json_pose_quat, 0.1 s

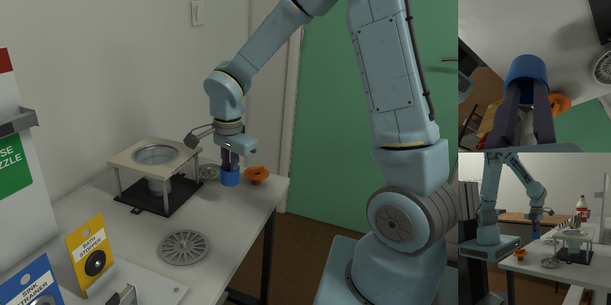R 446 -70 116, -1 1 -100, 94 -34 -1, 17. Camera 133 566 508, 39 -80 -45, -90 -44 0
{"arm": {"position": [0.446, -0.070, 0.116], "rotation": [0.004, -0.818, -0.575, 0.000], "gripper": 0.017}}

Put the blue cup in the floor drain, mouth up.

{"arm": {"position": [0.473, -0.067, 0.157], "rotation": [0.004, -0.818, -0.575, 0.001], "gripper": 0.020}}
